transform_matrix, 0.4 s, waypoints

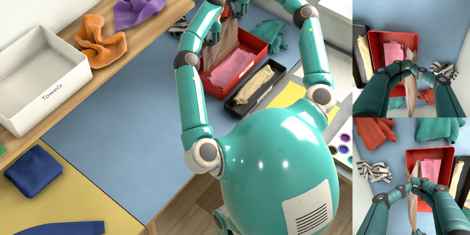R 683 -258 242, 12 6 -99, -92 -37 -14, 0, tips 0 -7 143, 12 7 145, -12 7 145. L 605 -79 233, 13 4 -99, 92 38 14, 0, tips 0 7 143, 12 -8 145, -12 -8 145. Base. Camera -556 604 1614, 52 -23 -82, -46 -89 -4
right matrix: 0.373 -0.920 0.123 0.683 -0.928 -0.368 0.061 -0.258 -0.011 -0.137 -0.991 0.242; gripper: 0.000; thumb: 0.000 -0.007 0.143; index: 0.012 0.007 0.145; middle: -0.012 0.007 0.145
left matrix: -0.380 0.916 0.130 0.605 0.925 0.378 0.044 -0.079 -0.009 0.137 -0.991 0.233; gripper: 0.000; thumb: 0.000 0.007 0.143; index: 0.012 -0.008 0.145; middle: -0.012 -0.008 0.145
base: 0.000 0.000 0.000

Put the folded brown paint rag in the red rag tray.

right matrix: 0.373 -0.916 0.148 0.690 -0.928 -0.367 0.067 -0.255 -0.007 -0.162 -0.987 0.230; thumb: 0.000 -0.001 0.141; index: 0.012 0.002 0.143; middle: -0.012 0.001 0.143
left matrix: -0.381 0.913 0.148 0.611 0.925 0.377 0.054 -0.077 -0.007 0.158 -0.987 0.223; thumb: 0.000 0.002 0.141; index: 0.012 -0.002 0.143; middle: -0.012 -0.003 0.143
